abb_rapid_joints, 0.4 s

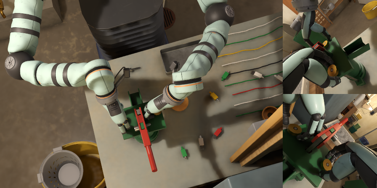R joints 71 42 -47 100 79 -107 91, 571 -104 218, -1 0 -100, 100 7 -1, 32, tips 13 17 104, 20 62 106, 5 62 105. L joints 73 24 -33 72 106 -99 -1, 571 9 217, 0 1 -100, -20 98 1, 31, tips 12 -17 104, 20 -61 105, 5 -61 105. Torso joints 245. Base. Camera 879 -21 1303, -33 0 -94, 26 96 -9
T_ROB_R: MoveAbsJ [70.7,42.2,-46.8,100.4,79.1,-106.6,90.8], vmax, fine, tool0;
T_ROB_R: g_MoveTo 32.0;
T_ROB_R: Set_thumb [12.8,17.3,104.2];
T_ROB_R: Set_index [20.4,62.2,105.6];
T_ROB_R: Set_middle [4.9,61.7,104.7];
T_ROB_L: MoveAbsJ [72.7,24.4,-33.1,71.6,105.7,-99.0,-1.0], vmax, fine, tool0;
T_ROB_L: g_MoveTo 31.4;
T_ROB_L: Set_thumb [12.2,-17.1,104.4];
T_ROB_L: Set_index [20.3,-60.8,104.9];
T_ROB_L: Set_middle [4.8,-61.4,105.1];
Set_torso [244.6];
Set_base [0.0,0.0,0.0];

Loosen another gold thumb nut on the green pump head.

T_ROB_R: MoveAbsJ [73.5,39.0,-49.8,99.0,81.9,-120.8,114.9], vmax, fine, tool0;
T_ROB_R: g_MoveTo 19.2;
T_ROB_R: Set_thumb [12.9,25.5,103.9];
T_ROB_R: Set_index [19.5,54.4,104.6];
T_ROB_R: Set_middle [4.9,56.3,104.6];
T_ROB_L: MoveAbsJ [76.4,21.5,-32.4,60.5,117.3,-107.0,-17.6], vmax, fine, tool0;
T_ROB_L: g_MoveTo 21.1;
T_ROB_L: Set_thumb [12.7,-24.2,103.4];
T_ROB_L: Set_index [19.4,-57.7,105.0];
T_ROB_L: Set_middle [5.8,-57.4,104.3];
Set_base [0.1,-0.2,0.0];
